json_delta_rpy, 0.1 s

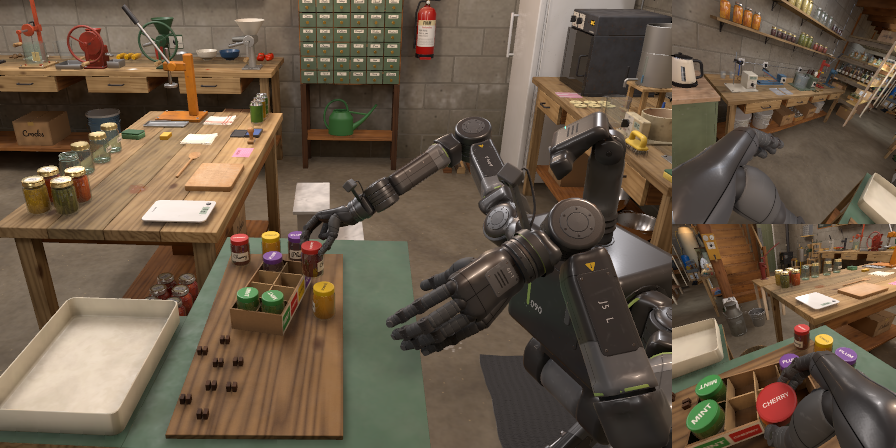R 406 -519 173, 60 26 -76, 39 -92 0, 48, tips 15 15 124, 24 78 125, 6 78 125, -10 42 56, -22 42 51. L 480 172 447, 58 -57 -59, -73 -68 -5, 96, tips 15 12 123, 21 -106 124, 4 -106 125, -13 -107 122, -28 -104 102. Base. Camera 789 739 871, -30 -85 -43, -94 33 0

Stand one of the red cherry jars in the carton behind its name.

{"right": {"position": {"x": 21.1, "y": -0.2, "z": 6.0}, "rotation": {"roll": 0.2, "pitch": 0.4, "yaw": -2.9}, "grip": 0.35}}
